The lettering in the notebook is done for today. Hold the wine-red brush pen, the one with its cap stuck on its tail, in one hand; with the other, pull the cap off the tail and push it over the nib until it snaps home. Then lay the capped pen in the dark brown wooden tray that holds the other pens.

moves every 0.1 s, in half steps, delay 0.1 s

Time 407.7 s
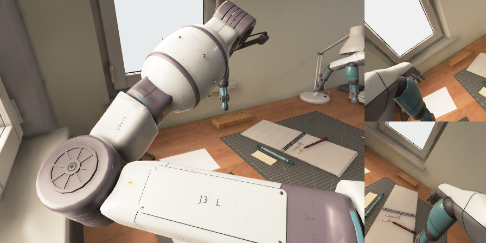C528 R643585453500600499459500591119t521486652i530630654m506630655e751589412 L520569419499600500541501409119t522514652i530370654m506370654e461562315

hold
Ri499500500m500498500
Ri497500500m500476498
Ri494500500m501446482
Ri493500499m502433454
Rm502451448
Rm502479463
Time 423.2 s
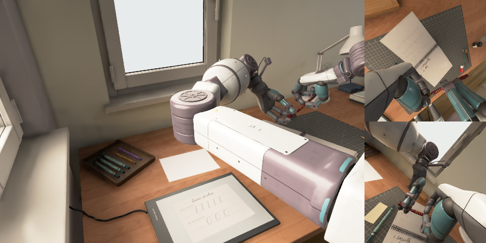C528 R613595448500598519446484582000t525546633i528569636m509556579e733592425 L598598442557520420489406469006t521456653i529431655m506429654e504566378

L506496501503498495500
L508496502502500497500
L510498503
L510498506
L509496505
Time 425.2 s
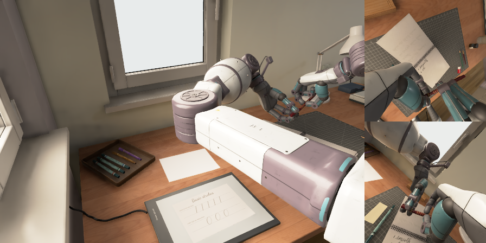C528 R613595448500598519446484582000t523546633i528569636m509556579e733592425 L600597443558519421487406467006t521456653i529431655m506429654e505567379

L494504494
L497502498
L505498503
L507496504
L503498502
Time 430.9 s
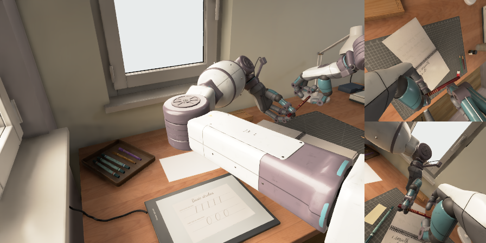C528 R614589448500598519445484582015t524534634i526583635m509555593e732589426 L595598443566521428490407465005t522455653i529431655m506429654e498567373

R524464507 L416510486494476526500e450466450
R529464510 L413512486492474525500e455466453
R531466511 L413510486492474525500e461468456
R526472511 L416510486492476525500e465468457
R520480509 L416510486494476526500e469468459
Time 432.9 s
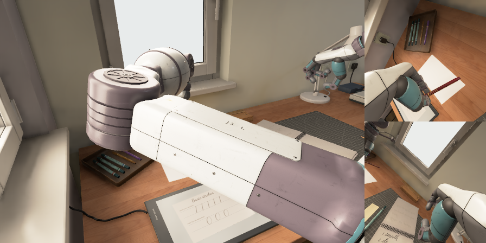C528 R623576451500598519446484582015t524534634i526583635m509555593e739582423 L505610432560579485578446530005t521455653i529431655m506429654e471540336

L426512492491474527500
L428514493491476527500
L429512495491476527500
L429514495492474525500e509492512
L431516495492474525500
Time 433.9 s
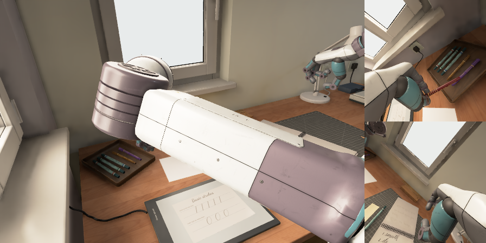C528 R623576451500598519446484582015t524534634i526583635m509555593e739582423 L463619429521597493568490573005t521455653i529431655m506429654e475540342

L420528498496488514500
L424528500499494509500
L436526499500498504500
L461518500
L484508500
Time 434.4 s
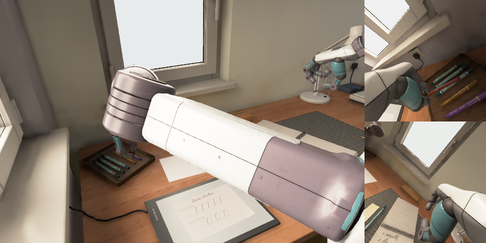C528 R623576451500598519446484582015t524534634i526583635m509555593e739582423 L443626428512599492560500580005t521455653i529431655m506429654e477545347

hold
hold
hold
hold
hold
L495514513498496499500
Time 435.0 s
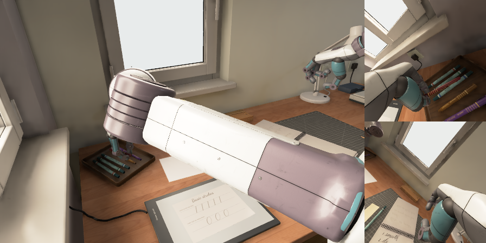C528 R623576451500598519445484582015t524534634i526583635m509555593e739582423 L441627428511599492560500580005t521455653i529431655m506429654e477546347

L489528523498494499500
L489538523496492500500
L491538516497490501500
L496532507e514520524
L499524502
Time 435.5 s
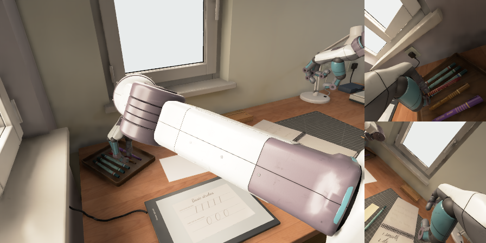C528 R623577451500598519445484582015t524534634i526583635m509555593e739582423 L439634433513599490555501583005t521455653i529431655m506429654e482554356

L500518500500500500500
L500516500
L500516500
hold
hold
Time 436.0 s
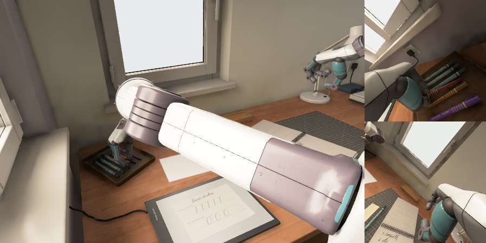C528 R624576451500598519446484582015t524534634i526583635m509555593e739582423 L439637433512599490554502584005t520456653i529432655m506429654e483555357

hold
L500510500t502488496i500508497m500503499
L500504500t501500500i500500501m500501500
Lt500501500i500499500m500499500
L500504500
Lt500499500i500498500m500498500
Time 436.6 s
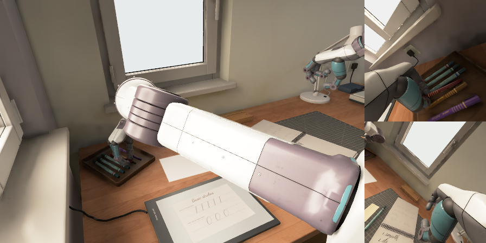C528 R623576451500598519446484582015t524534634i526583635m509555593e739582423 L438637433512599490554502584008t520459654i529432655m506429654e483555357

L501500498t500500499i500498500m500498500
L504486498t500503499i500493500m500495500
L506468497t501504499i500490499m500495500
L516450493t501502500i500493500
L529440487i500497500m500499500e487452474
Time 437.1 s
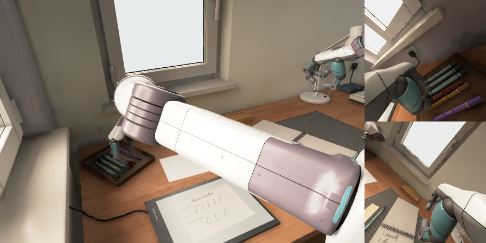C528 R623576451500598519445484582015t524534634i526583635m509555593e739582423 L440632433512599490555502584018t520462653i529424654m506423654e482553356

L541434482t501499500
L550434478
L551442476
L547454479
L528474488
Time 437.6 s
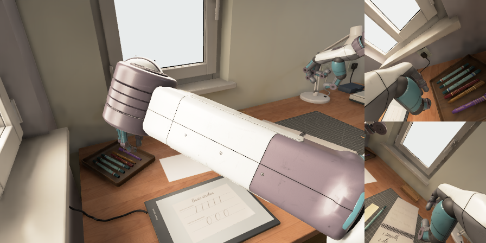C528 R623576451500598519446484582015t524534634i526583635m509555593e739582423 L451616427511599491555502584018t521462653i529422654m506423654e477541347

hold
L500502500
hold
hold
hold
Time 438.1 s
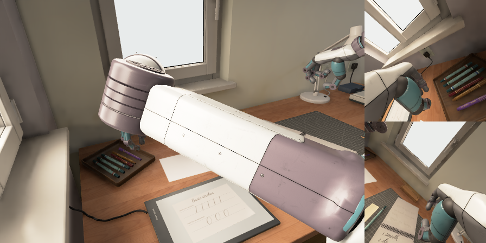C528 R623576451500598519445484582015t524534634i526583635m509555593e739582423 L454614426512599490555502584018t521462653i529422654m506423654e476539344

hold
hold
hold
hold
hold
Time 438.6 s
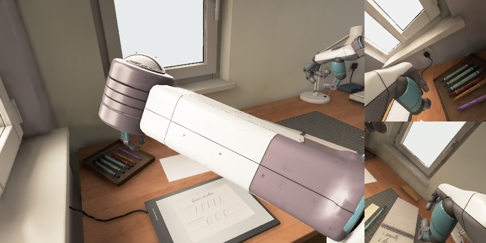C528 R623576451500598519445484582015t524534634i526583635m509555593e739582423 L454614426512599490555502584018t521462653i529422654m506423654e476539344

hold
hold
hold
hold
hold
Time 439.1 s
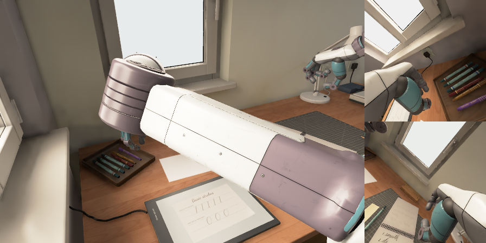C528 R623576451500598519446484582015t524534634i526583635m509555593e739582423 L454614426512599490555502584018t521462653i529422654m506423654e476539344

done
